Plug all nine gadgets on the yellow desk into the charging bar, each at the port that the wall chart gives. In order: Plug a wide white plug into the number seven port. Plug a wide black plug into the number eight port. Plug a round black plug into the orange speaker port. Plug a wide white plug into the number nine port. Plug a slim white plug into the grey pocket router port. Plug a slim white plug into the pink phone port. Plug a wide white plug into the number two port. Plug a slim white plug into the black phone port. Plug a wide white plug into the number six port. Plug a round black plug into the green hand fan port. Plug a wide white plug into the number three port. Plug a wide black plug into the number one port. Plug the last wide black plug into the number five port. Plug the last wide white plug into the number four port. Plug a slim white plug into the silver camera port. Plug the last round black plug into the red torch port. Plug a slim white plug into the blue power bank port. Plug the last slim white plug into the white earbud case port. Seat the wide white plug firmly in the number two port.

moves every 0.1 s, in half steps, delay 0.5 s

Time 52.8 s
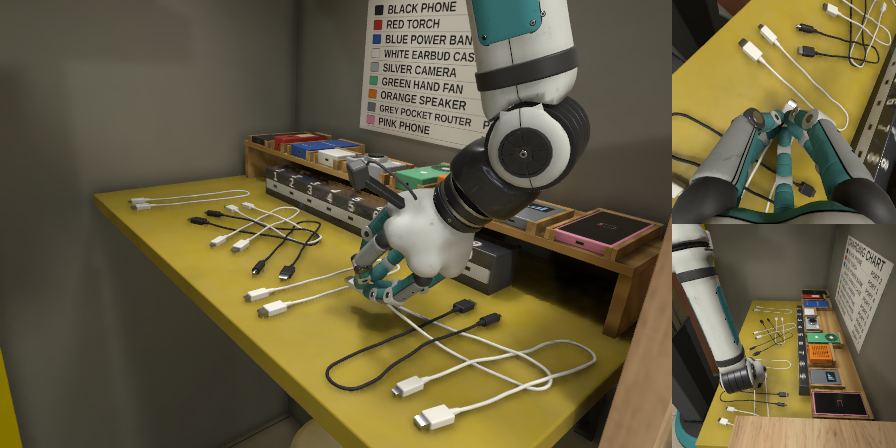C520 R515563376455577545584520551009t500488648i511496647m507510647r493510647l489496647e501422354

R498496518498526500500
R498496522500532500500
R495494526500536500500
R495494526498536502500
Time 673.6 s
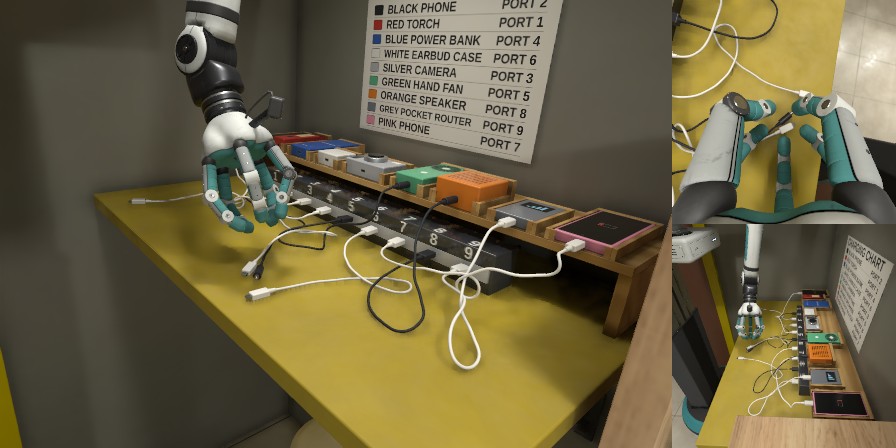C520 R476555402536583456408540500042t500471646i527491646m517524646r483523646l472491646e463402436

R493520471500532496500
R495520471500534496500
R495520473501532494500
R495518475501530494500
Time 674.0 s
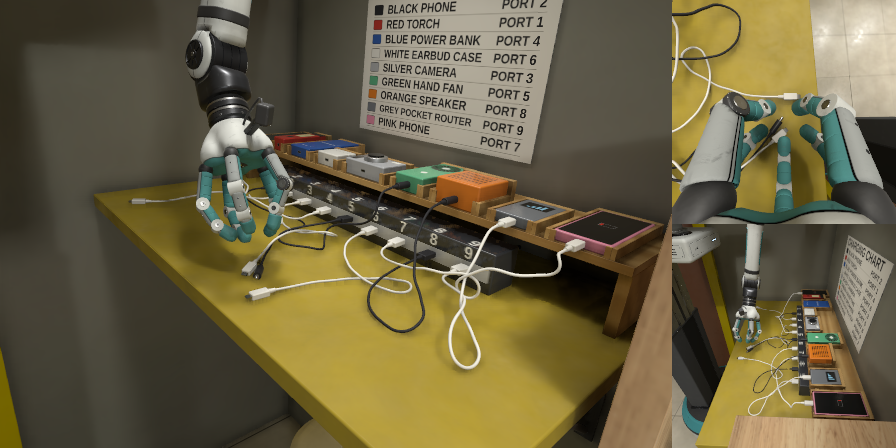C520 R475557396526583450412542524042t500471646i527491646m517524646r483523646l472491646e467404433

R494512479500524496500
R498508486500516498500
R497504492
hold
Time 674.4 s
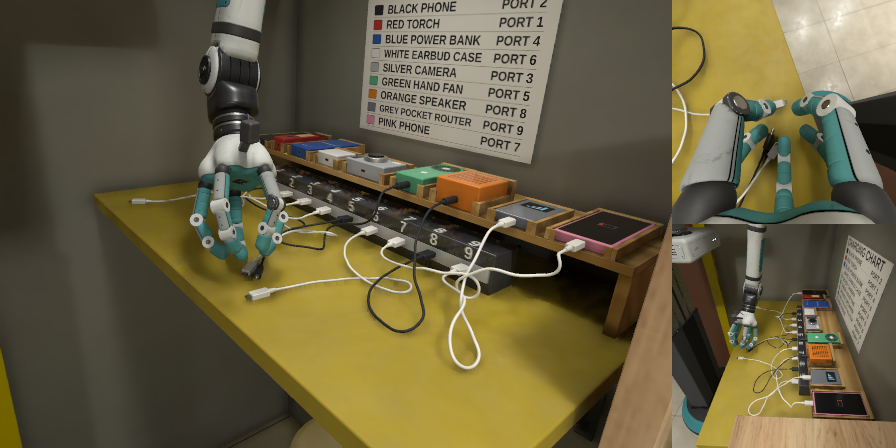C520 R474562390516582445423545545042t500471646i527491646m517524646r483523646l472491646e471409429

hold
R500506500
R502514502
R503516510
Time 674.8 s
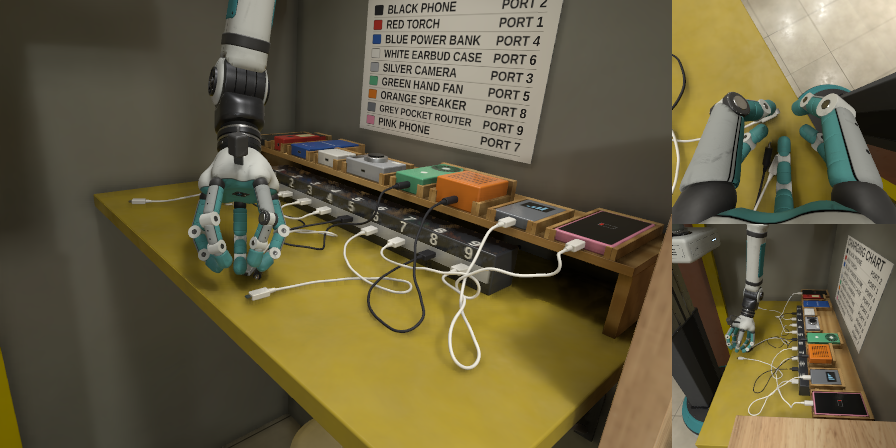C520 R473564387510582443430546554042t500471646i527491646m517524646r483523646l472491646e473411426

R504512519
R503506527502500498500
R502504532r497503501
R502502534500500500500r495505502
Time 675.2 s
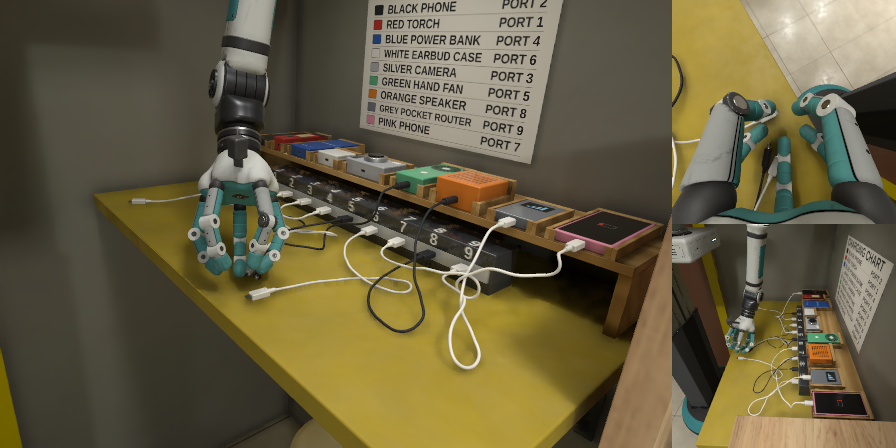C520 R473566388510582443430546554042t500471646i527491646m517524646r483523646l472491646e474413427

R502500534r494506503
R498500532r493507503
R493502529r492508504
R491502523r492509504
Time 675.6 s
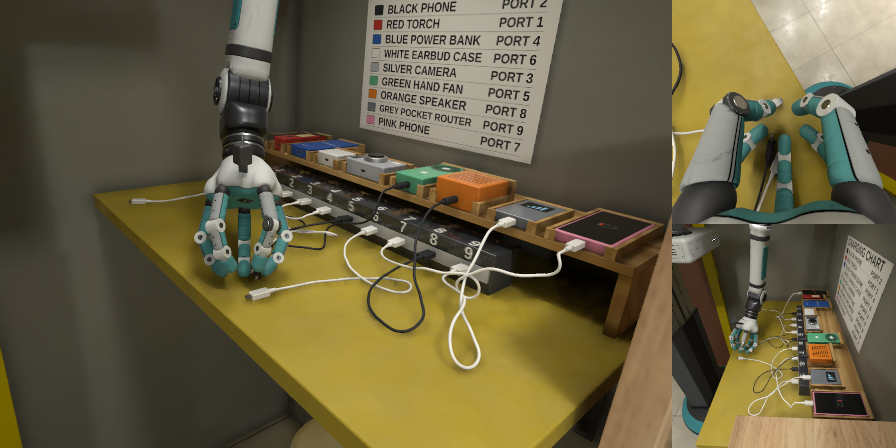C520 R474567393511582444430546555039t500471646i527491646m517524646r487519644l472491646e471414431

R494500517r492510504
R497498508r492511504
R500494500r493511503
R502484496
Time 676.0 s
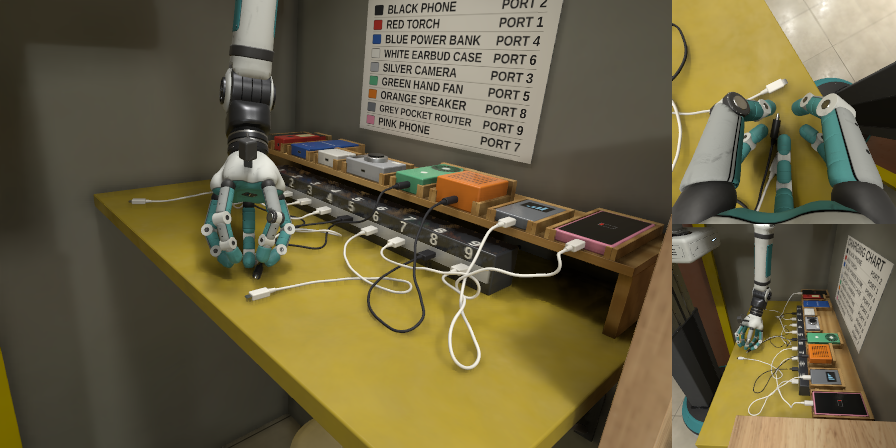C520 R473567400511582444430546555039t500471646i527491646m517524646r486519645l472491646e468414436

R502476496500502502500t500501500i499500500m500499500r499503500l501501500
R500478502499506510500t500503499i497501499m498496499r506492497l503501499
R497484512500510520500t500508497i490503496m494491496r512484493l510504496
R496492520499514526500t500501501i499501501m499499501r503496499l501501501
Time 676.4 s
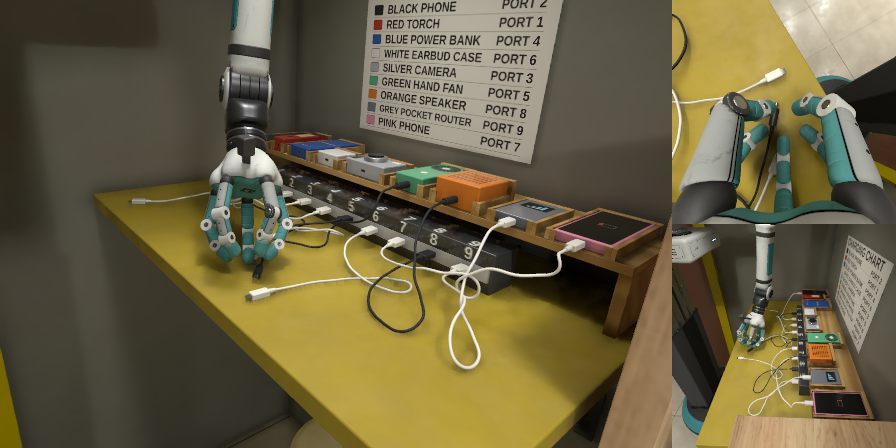C520 R473567403510582444430546555044t500471646i527491646m517524646r481524647l472491646e466413438

R495500526499518530500t500501500i498501500m499498500r502498499l502501500
R495504526498520532500t500508497i489504495m493491495r506491495l511503495
R495502526501520530500t500501501i500500501m500500501r500500502l500500501
R494502521501516524500t500501500i498501500m498498500r501499500l502501500
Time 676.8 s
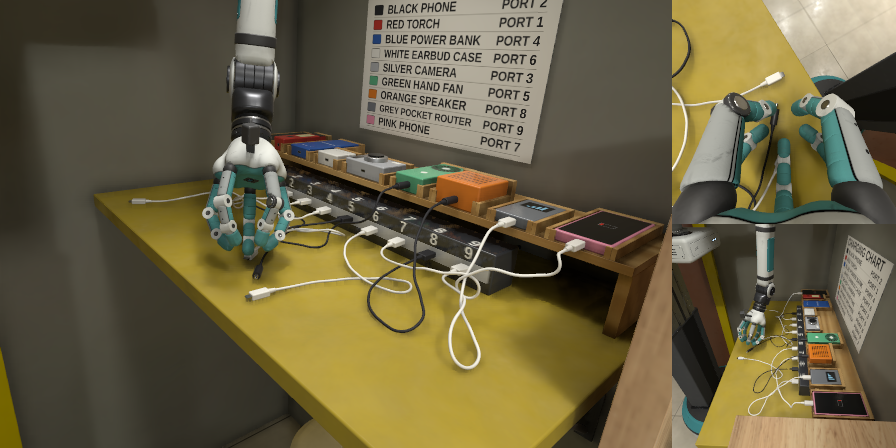C520 R472562404502582444429541558037t500474645i524492645m515520645r484522646l476492645e467409436

R494502515500512518500t500496503i506498504m504505504r496505504l494498504
R495500506501508510500t500498501r498502502
Rm502503501
Rr500501500
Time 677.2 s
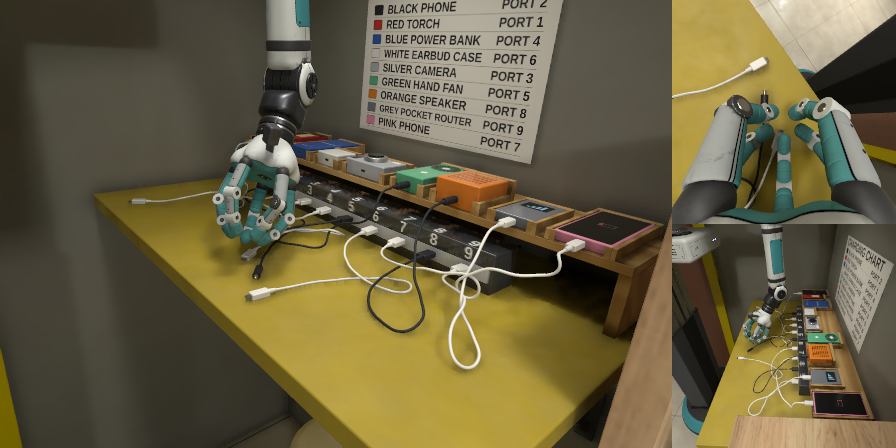C520 R471563410475579444430526567022t500480644i517495643m510514643r489515643l483494643e469413433

hold
R500500500
R502502502498494500500
R504506504498484500500
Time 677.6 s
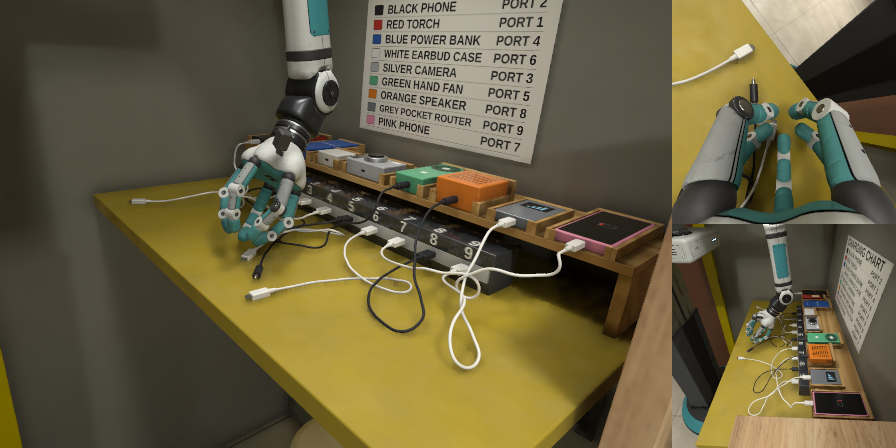C520 R470563412465577447433519571032t500476647i522493647m514519647r485519647l477493647e471416432

R503512510500474500500
R504516515500470500500
R504518515500474500500
R503520508500482500500
R500516500
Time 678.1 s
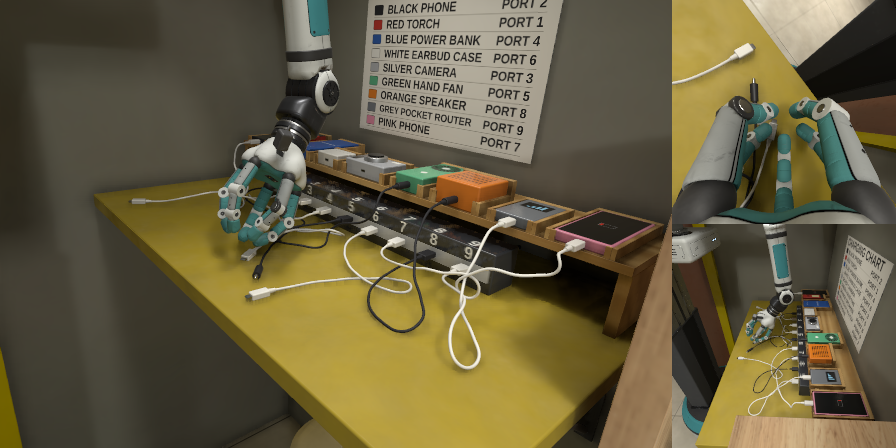C520 R470563413467577445430520569033t500476647i523493647m514520646r486520646l477493647e470417434

R500510500t500502500i498501500m499499500r500499500l502501500
R501512506t500505500i495502500m497496500r502496500l505502500
R503518510t500509500i491503500m495493500r504493500l507503500
R503516508t500506500i495501500m494491500r504492501l503503501
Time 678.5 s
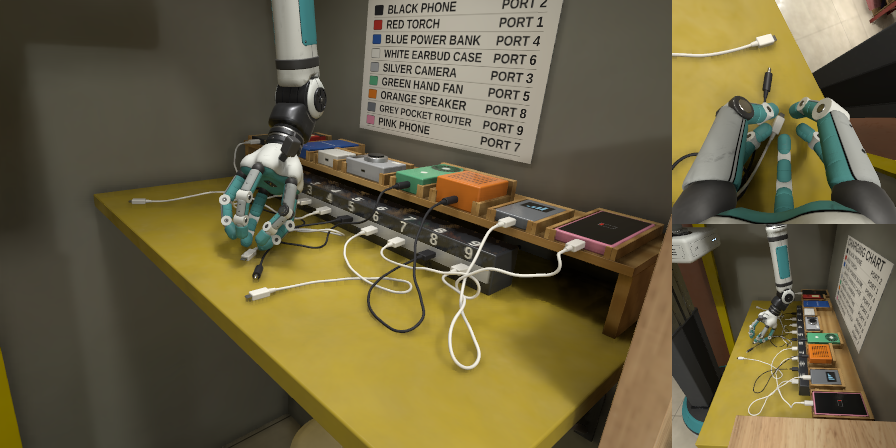C520 R472567416478576439418520554033t500476647i523493647m514520646r486520646l477493647e467421440

R502512502500498500500t500505500i494502499m497496500r498498502l501504501
Rt500504500i495501500m497496500r498498503l499504502
Rt500504499i495502498m497497498r496499501l498504501
R498508496t500507496i491503495m494492495r499495498l503506498
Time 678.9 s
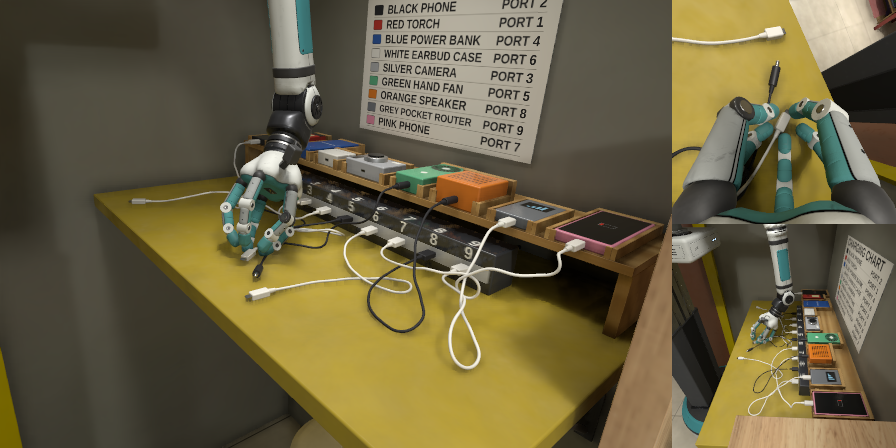C520 R472570417480576439417520552026t500479647i520494647m513518647r491517645l483491646e466424441

Rt500507496i493502496r499495498
Rt500508496i493502496m493492495r500494498l504506498
Rt500507497i495502498m494494496r500495499l503506499
R496506498i496502498r499496499
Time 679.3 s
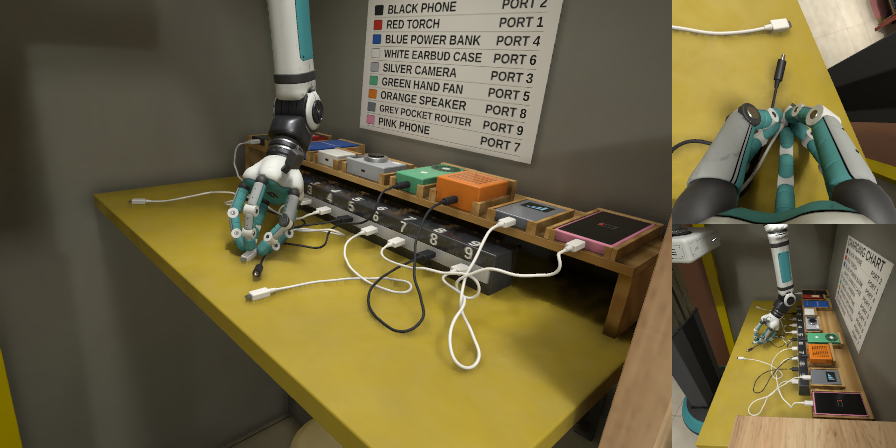C520 R473572418480576438417520551013t500484648i513496647m510512647r497511645l491492645e466425441

hold
R496506496
hold
R496502496
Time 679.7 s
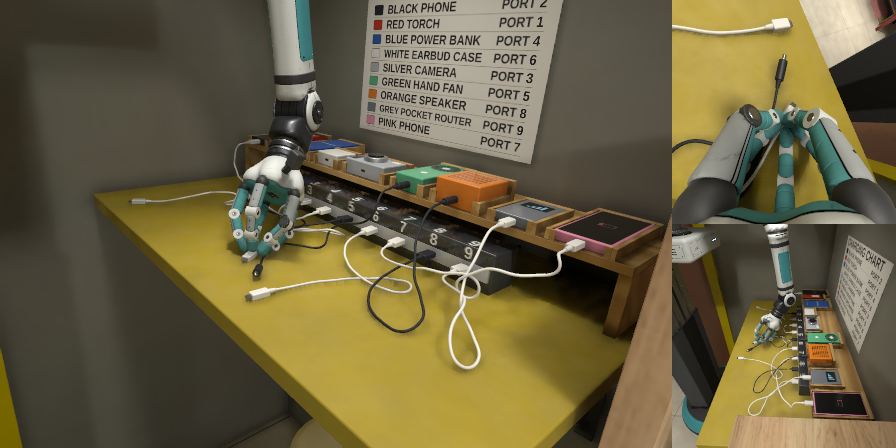C520 R473572418481576438417520551008t500486647i508496644m508510646r497509644l492493644e466425441

R496498496
R496490496
R498484498
R498482498t500503499i498501500m497495498l501504499
